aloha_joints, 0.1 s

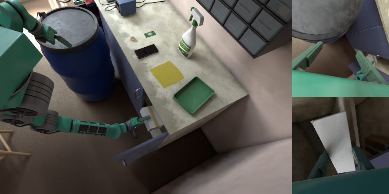R joints 71 -44 35 69 123 -32 154, 229 -592 84, 67 -68 -28, -18 22 -96, 59. L joints -40 -32 84 83 56 -150 98, 358 -30 467, 34 -15 -93, -3 -99 15, 104. Torso joints 71. Base. Camera -97 -635 1106, 43 10 -90, 31 -95 4
[-0.696, -0.554, 1.470, 1.441, 0.973, -2.626, 1.716, 1.00, 1.237, -0.774, 0.604, 1.209, 2.155, -0.550, 2.688, 0.56, 0.071, 0.000, 0.000, 0.000]

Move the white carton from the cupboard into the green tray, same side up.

[-0.698, -0.550, 1.468, 1.440, 0.972, -2.623, 1.716, 1.00, 1.103, -0.996, 0.658, 1.437, 2.156, -0.257, 2.634, 0.47, 0.071, 0.000, 0.000, 0.000]
